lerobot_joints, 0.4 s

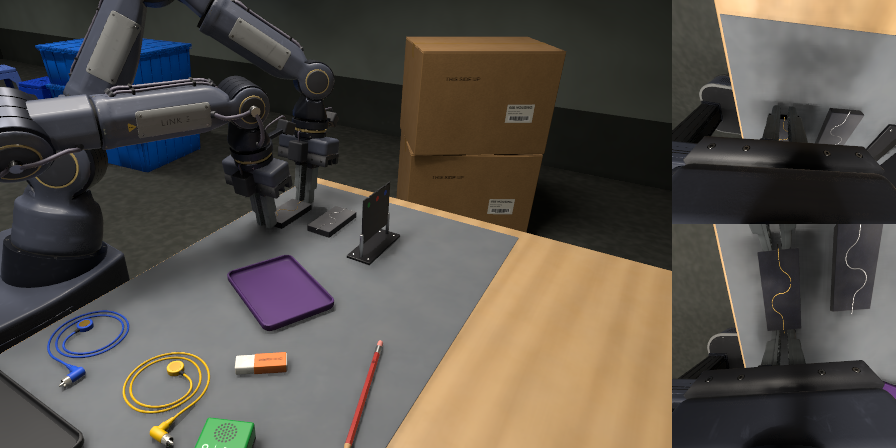R joints -62 88 21 23 -25 81 -25, 316 412 822, -2 17 -98, 100 10 0, 10. L joints 48 16 -5 93 -5 63 -135, 305 530 821, 2 -16 -99, 100 10 0, 10. Torso joints 382. Camera 899 -139 1240, -54 70 -48, 79 61 1
{"right_j1.pos": -61.8, "right_j2.pos": 88.3, "right_j3.pos": 21.3, "right_j4.pos": 22.6, "right_j5.pos": -24.9, "right_j6.pos": 80.5, "right_j7.pos": -24.6, "right_grip.pos": 9, "left_j1.pos": 47.7, "left_j2.pos": 15.6, "left_j3.pos": -4.8, "left_j4.pos": 92.8, "left_j5.pos": -5.0, "left_j6.pos": 62.5, "left_j7.pos": -134.8, "left_grip.pos": 9, "t1.pos": 381.9}

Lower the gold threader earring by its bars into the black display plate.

{"right_j1.pos": -62.0, "right_j2.pos": 88.5, "right_j3.pos": 21.2, "right_j4.pos": 22.2, "right_j5.pos": -25.0, "right_j6.pos": 80.5, "right_j7.pos": -25.0, "right_grip.pos": 5, "left_j1.pos": 47.8, "left_j2.pos": 15.5, "left_j3.pos": -4.8, "left_j4.pos": 93.1, "left_j5.pos": -4.6, "left_j6.pos": 62.7, "left_j7.pos": -135.0, "left_grip.pos": 6, "t1.pos": 381.9}
